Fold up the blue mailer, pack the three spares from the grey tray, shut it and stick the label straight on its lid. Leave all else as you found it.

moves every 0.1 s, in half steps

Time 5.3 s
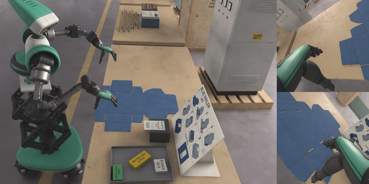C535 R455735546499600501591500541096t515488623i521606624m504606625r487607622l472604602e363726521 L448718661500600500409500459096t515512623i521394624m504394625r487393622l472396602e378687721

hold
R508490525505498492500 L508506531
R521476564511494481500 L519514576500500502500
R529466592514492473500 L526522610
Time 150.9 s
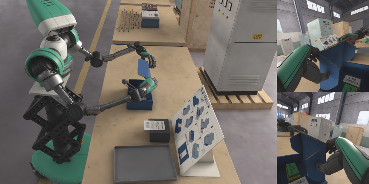C535 R517712572506566575565441547037t515528623i521579626m504581625r488585622l473586610e421722516 L518712628504566425436559549040t515475623i520421625m504418625r487417621l473416609e424724674

R485520511t501511497i500485497m500488499r500491500l500492500 L485522491i500512498m500509499r500504500l499503500
R485526507t500502500i500492499m500494500r500492500l499494500 L484526495t500497499i500507499m500505500r500504500l500504500
R486530505t499498501i500500501m500504501r499500500l499500500 L486528497t499501500i500501500m500499500r500501500l500501500
R488532503t499496501i500505501m500510501r500507500l501504500 L488528497t498504501i500497501m500495501r500498500l501498500
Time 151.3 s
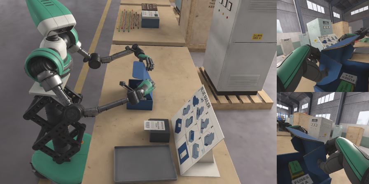C535 R514717574506566575565441547024t516534622i521574625m504573624r488578622l472580610e418725516 L515716627504566425436559549028t517468622i520426625m504425624r487421622l473419609e421727674

R494522502m500507500r500506500l501504500 L494522498500500500500m500496500r500498500l500499500
Rm500501500r500502500 Li500498500m500501500r500501500l500501500
R500502502m500497500r500498500l500499500 Lm500503500r500503500l500503500
Rm500496500r500496500l499497500 Lr500504500l500503500
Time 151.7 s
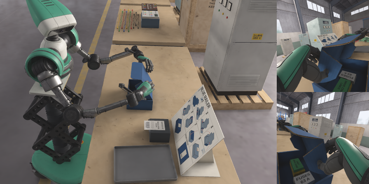C535 R513719574506566575565441547033t515531622i521579625m504578625r487583622l473584610e416726516 L514719627504566425436559548034t515471622i520421625m504423624r487420622l473419609e419728674

R500504502t500501500i500498500m500496500r500494500l500495500 L500504500t500499500i500503500m500503500r500504500l500504500
R496520498t500502500r500494500l500494500 L496520504
R492540493i499497500 L493538508t500498500
R495550492 L493548508i500504500
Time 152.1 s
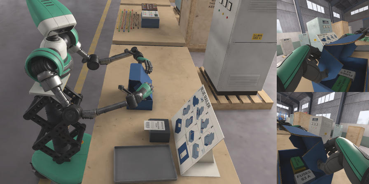C535 R512723573506566575565441547030t516531622i521579626m504574625r488577622l473578610e415727516 L513723628504566425436559549033t515471622i520421625m504426625r487424622l473423609e418729674

R497550492i499496500r500499500 L497546508i500504500
R498546494i500496500 L500530506i500504500
R500538496 Li500504500
R500526498i500496499
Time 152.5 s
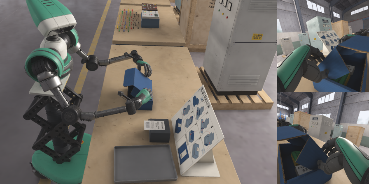C535 R512731572506566575565440547031t515531622i520578626m504576625r488576622l473577610e413729517 L512729629504566425436559549031t515471623i521424625m504426625r487424622l473423609e416731674

R500516500i500495499 Lt501497500i500500499
Rt500502499m500496499 Lt502497499i500499500
Lt502496499i500499500
Rm500495499 L500494502m500499500r500499500l500499500
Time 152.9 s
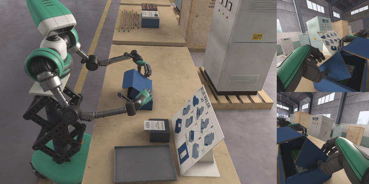C535 R511733572506565575565440547031t515531622i521578625m504577625r488576622l473577610e413729518 L512729629504566425436559549032t514472623i521425625m504426625r487424622l473423609e416731674

Ri499495500 L495470518t502498499i500499500m500498500r500498500l500498500
Rm499494499 L488446533500498498500t502497499m500499500r500499500l500499500
Ri499495500 L473440534502488494500t502504500i500496500m500497500r500497500l500497500
L462448525507476488500t500509502i500499500m500500501r500501500l499500500
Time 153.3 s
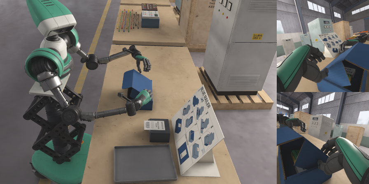C535 R512733572506565575565440547030t515531622i520577625m504576625r488576622l473577610e413729518 L510720634508566426435560547031t516469622i521424625m504424625r487423622l473421609e414731678

Rm500494499 L451458512509462481500t499516502i500495500m500494500r500495500l499495500
Rt501503500 L444464502512452475500t499510502i501500500m500499500r500499500l499499500
Rm500494499 L438468495512450473500t499512501i500495500m500494500r500494500l500496500
Rt502503500m500493499 L441468488512452473500t500504500i500499500m500499500r500499500l500499500
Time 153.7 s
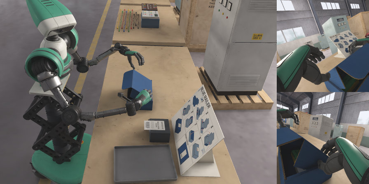C535 R512733572506566575565440547030t514531622i520577626m504576625r488576622l473577610e413729518 L499712636541568440433568531048t515484624i521421625m504420625r487420622l472418609e394740678

Rm500493498 L448470472512458477500t500508500i500494500m500494500r500494500l500494500
Rt502503499 L457474451513468481500t500502500i500499500m500499500r500499500l500498500e445518462
Ri500496499 L467478425513480487500t500506500i500495500m500495500r500495500l500495500e475508480
Rm500493498 L473482408515488493500t500502500i500498500m500499500r500499500l500499500e503502488
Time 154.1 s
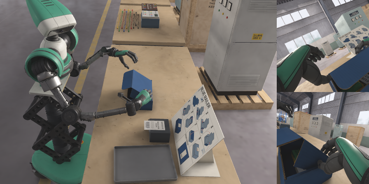C535 R512733572506566575565440547029t515532622i520576625m504575625r488576622l473577610e413729518 L490706627564565459437575522058t515490624i521417625m504416625r487416622l472413609e381744671

Rm500492498 L475484400514492497500t500504500i500496500m500496500r500496500l500497500e521500484
L477484400514492497500t500502500i500498500m500498500r500498500e534500480
Rt502502500i500498500 L483490399512492497500t500503500i500497500m500497500r500497500l500498499e544498477
L489496399510492501500l500498499e556494474
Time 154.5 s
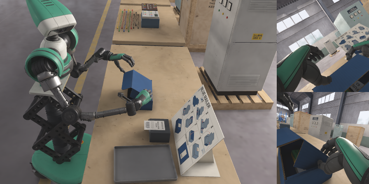C535 R512733572506566575565440547029t515532622i520576625m504575624r488576622l473577610e413729518 L486704606567567469438574525065t515493624i521413625m504413625r487412622l472411609e387744667

L497506398508494505500t500503500i500498500m500498500r500498500e566488473
L503512404506494506500l501500500e568484473
Rm501492498 L502510440e543488483
Rt502501500i500498500
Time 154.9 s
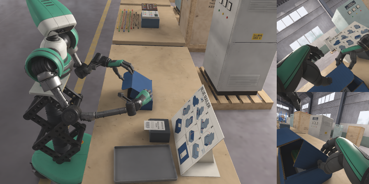C535 R512733572506566575565440547029t515532622i521576625m504575624r488576622l473577610e413729518 L486705588567570475434571525070t515496624i521411625m504411625r487411622l473409608e400741661

L500500500
Ri500499500 Ll500499500
Ri499499500
Rt501501500 Ll499499500
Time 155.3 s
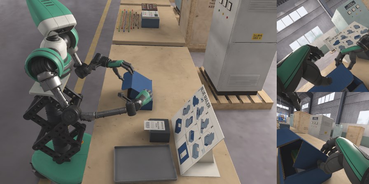C535 R512733572506566575565440547029t516531623i521576625m505575624r488576622l473577610e413729518 L486705587566570475434571525070t515496624i521411625m504411625r487410622l473409609e400741661

Rt501498500i499503500m499495499r500503500l500503500 L504510498502500504500l499499500e507498509
Rt501495500i500505500m499497499r500504500l500504500 L510530499503500508500e516492521
Rt501494500i500506500m499498499 L516542497503500510500t500499500l500501500e524488530
Ri500503500 L520544497503500510500l500501500e528484530
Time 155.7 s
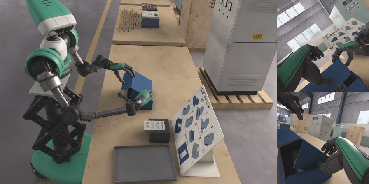C535 R512733572506566575565440547035t516528622i520581625m504575624r488579622l473581610e413729518 L488712587562574476430567526070t515496624i521411625m504411625r487410622l473410609e403740665

Rt501495501i500499500m500499499 L522540498503500510500t500497500i500501500m500501500r500501500e524486522
L522534500503500510500t500493500i500504500m500502500e517490509
Rt500496501m499500500 L522528500503500508500t501486500i500508500m500504500r500503500l499499500
Rm500501500 L520522499504500506500t501477498i500513500m500507500
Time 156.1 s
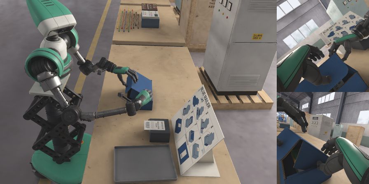C535 R512733572506566575565440547034t516528622i520579625m504576624r488580622l473581610e413729518 L492719587557579478426561528059t515489625i521417625m504414625r487412622l473413610e407738668

L520518499502500504500t501478498i500512500m500508500r500504500l499501499
Rm500501501 L520514499502500504500t500504500i500498500m500501500l500502500
L520512499502500504500i500495500m500501500r500504500l499500499
Ri501500500 L520514499t499513500m500499500l500501500
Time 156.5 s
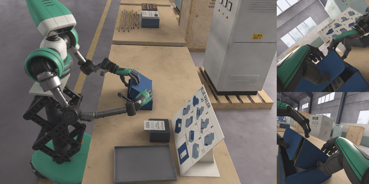C535 R511733571506566575565440547035t516528622i520580625m504578625r488580622l473581610e413729518 L496722587554581479424558529055t516488624i521419625m504418625r487416622l472414609e409737667

Rt499497501m500501500 L516512501500500502500t499507500
L510508501t498504500
Lt497501500l500501500
Lt497499500
L504502502t497498500
Lt496497500
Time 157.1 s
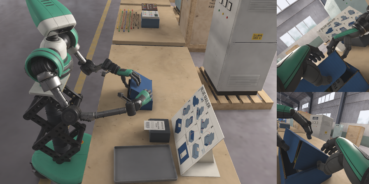C535 R511733571506566575565441547035t516529622i521580625m504578624r488580622l473581610e413729518 L497723587553582479423557528060t517493624i521418625m504418625r487417622l473416609e409736666

Rt499496501 Lt496496500
Lt496495500
Rt498495501 Lt497498500i500501500
R502504502 L502504502t499495500i500502500m500501500r500505500l500505500
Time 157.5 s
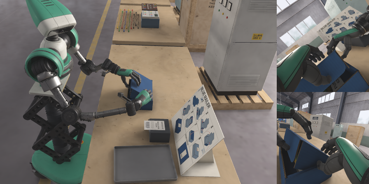C535 R511733571506566575565441547035t516529622i521580625m504578624r488580622l473581610e413729518 L497723587553582479423557528058t515491624i521418625m504418625r487417622l472416609e409736666

R502508500 L500510502t500492500i500504500m500502500r500506500l500506500
R502510500t498494501 L498512504t500492500
L496514504
R502508502t497493501 L496516502
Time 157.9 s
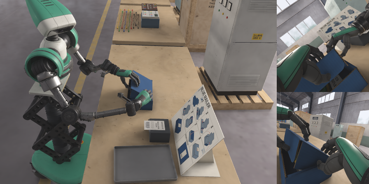C535 R511734571506566575565441547034t517530622i521580625m504578624r488580622l473581610e413729518 L496725588554582479423558528049t516485624i521421625m504420625r487423622l473422609e408737667

L496520502t499495500i500505500m500504500r500504500l500503500
Rt497492501 L492524501l500504500
L488528501r500504500
Rt496492501 L490524501t499494499i500506499
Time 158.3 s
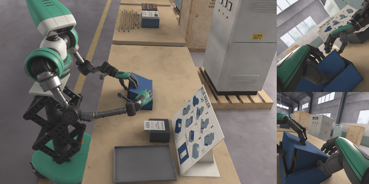C535 R511734571506566575565441547034t517530622i521580625m504578624r488580622l473581610e413729518 L494728588554582479424558528049t516485625i521421626m504422625r487427622l473425609e404739668

hold
Rt496492501
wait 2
Rt495492501
hold
R500500500t495493501 L498502504504500506500t499496500i500504500
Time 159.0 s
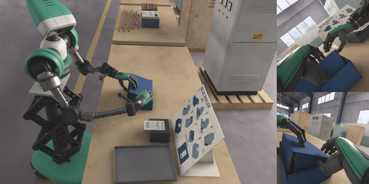C535 R511734571506566575565441547034t516529621i521580625m504578624r488580622l473581610e413729518 L493730588554582479423557528048t516484624i521421625m504422625r487427622l473425609e403739669

R500474494 L487502513510502525500t500499500i500501500m500501500r500501500
R499448484500502500500 L477504518517502541500t500501500i500499500m500499500r500499500l500499500
R496428468t500495501 L473510516517498541500t500503500i500498500m500498500r500498500l500498500
R491428453498506500500t502497502i500496500m500497501r500496500l499499500 L475516512512494533500t500502500i500501500m500501500r500499500l500499500e525488488
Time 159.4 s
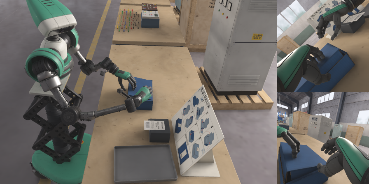C535 R511723567507566575566441546042t512522623i521579625m504578624r488580622l473581610e413727514 L488732591531594488411533532052t516485624i521419625m504418626r487426622l473424609e409737667

R488436449490516501500t503499502i500495500m500496501r500495500l499497500 L481524509508490523500t500502500i500501500m500502500r500499500e520488503
R485452457482528503500t502501502i500495500r500495500 L486530505505490512500t500505500i500496500m500498500r500495500l500496500e513490511
R484464467474540502500i500495500m500495500r500495500l500497499 L490530503504492506500t500507500i500494500m500495499r500488500l500488500e501498510
R484472477470548500500t501502500i500495500m500495500r500495500l500497500 L494526502
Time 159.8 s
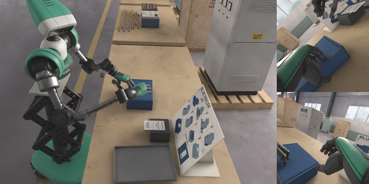C535 R509714557522577560577449538036t514522625i521573625m504573625r488573622l472577609e407724504 L485738592524597493407525528060t516490624i521416626m504415625r487418622l472416610e411735668

R481474483468552500500t501505499i500497500m500498500l500495500 Lt499503500m500497500
R485478487472548500500t500501500i500499500m500499500r500499500l500499500 L500508502500500502500
R495488492484528501500i500499500m500499500l500497500
Rt500499500r500500499
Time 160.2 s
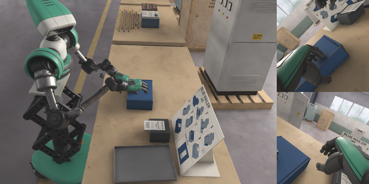C535 R506710554535585539585454524032t515524625i521571625m504571625r488571622l472574609e401720497 L484738593524597493407525527064t515492624i521414625m504413625r487414622l473412609e411735668

Rr500499500 Lm500501501
R502500500500500500500
Lm500501501
hold
Lm499502501
Lm499502502
R504502500
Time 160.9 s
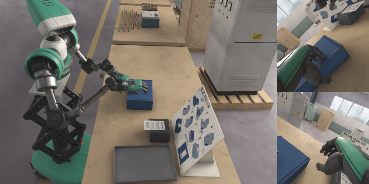C535 R507710553535585539585454524031t515524624i521570625m504570625r488570622l472573609e401720497 L485738592524597493407525528064t515492624i521414625m504413625r487414622l473412609e411735668

hold
L502508500m500502501
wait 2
R494510447490514497500t500501500i500499500l500499500 L504490506m500502501
R488518395482530495500t500506499i500497499m500498499r500499500l500498500 L503472512500504504500m500503501
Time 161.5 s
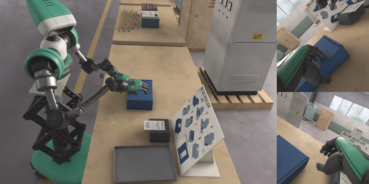C535 R507711550537586535586454522031t515524624i521570625m504570625r488570622l472573609e399720495 L485738593524597493407525527063t515492624i521414625m504414626r487414622l473412609e411735668

R483520372478536492500t500502500i500499500m500499500 L503456512500506502500m500502500
R483518374478536492500t501507499i500496500m500498500r500498500l500498500 L505452518500508500500t500497500i500503500m500503499r500503500l500502500
R483520374477536492500t500499500i500501500m500501500 L524458554498524498500t500496500i500502500m500502499r500504500l500504500
R487520383478534494500t501506499i500497500m500498500 L545464594496540496500t501488500i499506500m500504499r500507500l500507500
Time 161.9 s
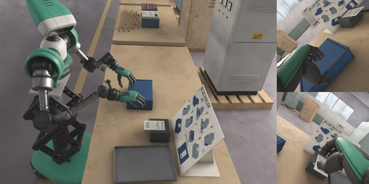C535 R504716521548587511587451506023t515529624i521567625m504569625r488568622l472570609e385719490 L487729599523597491410525536058t515490624i521416625m504418626r487416622l473414610e414732673

R491512427486522497500t500497501i500501500 L556464616494550496500t500496500i500504500m500505500r500503500l500503500
R496504474 L557464621494552494500t500496500i500505500m500505500r500505500l500503500
Ri500501500 L559464619494550494500t500497500i500505500m500505500r500505500l500503500
L560464617494550494500t500494500i500508500m500505500r500505500l500506500
